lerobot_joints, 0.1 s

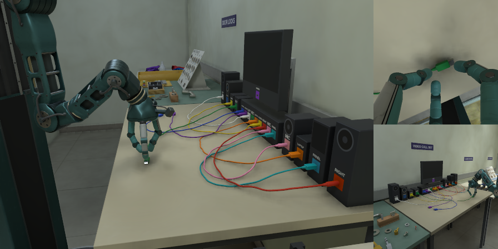R joints 2 -5 131 30 -99 137, 366 38 887, 2 -4 -100, -61 -79 2, 35, tips 0 -16 153, 39 23 153, -14 8 152. Torso joints 698. Base. Camera 694 -684 1210, -25 92 -30, 97 25 -3
{"j1.pos": 2.2, "j2.pos": -4.5, "j3.pos": 131.0, "j4.pos": 30.1, "j5.pos": -98.8, "j6.pos": 136.6, "grip.pos": 24, "thumb_x.pos": 0.0, "thumb_y.pos": -16.4, "thumb_z.pos": 152.5, "index_x.pos": 39.0, "index_y.pos": 22.5, "index_z.pos": 152.8, "middle_x.pos": -13.5, "middle_y.pos": 7.8, "middle_z.pos": 152.0, "t1.pos": 698.2, "forward.pos": 0.0, "left.pos": 0.0, "turn_left.pos": 0.0}

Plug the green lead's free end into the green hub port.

{"j1.pos": 1.5, "j2.pos": -5.3, "j3.pos": 131.1, "j4.pos": 28.9, "j5.pos": -96.9, "j6.pos": 137.4, "grip.pos": 24, "thumb_x.pos": 0.0, "thumb_y.pos": -16.2, "thumb_z.pos": 152.9, "index_x.pos": 39.2, "index_y.pos": 22.4, "index_z.pos": 152.8, "middle_x.pos": -13.8, "middle_y.pos": 8.1, "middle_z.pos": 152.2, "t1.pos": 698.2, "forward.pos": 0.2, "left.pos": 0.0, "turn_left.pos": 0.0}
